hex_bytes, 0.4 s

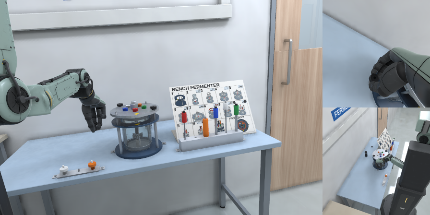R -323 288 887, 0 100 0, 8 0 100, 19, tips 20 35 148, 31 75 150, 8 72 150, -14 52 68. Base. Camera 439, -2 24 97, 100 8 0

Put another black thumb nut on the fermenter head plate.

6AA80866B801802492F72800800800800800800800800800800800800800800800
